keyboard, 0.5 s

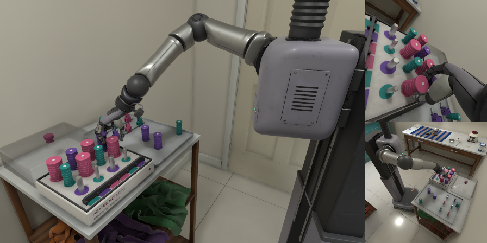R -232 407 680, -1 100 3, -98 -1 -20, 44, tips 12 11 104, 20 67 106, 6 67 105, -8 34 53. Base. Camera 521, 0 45 89, 100 -1 0

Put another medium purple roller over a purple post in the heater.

> d7 r28 w6 x7 thumb 0 5 0 index 0 -3 0 middle 0 -3 0
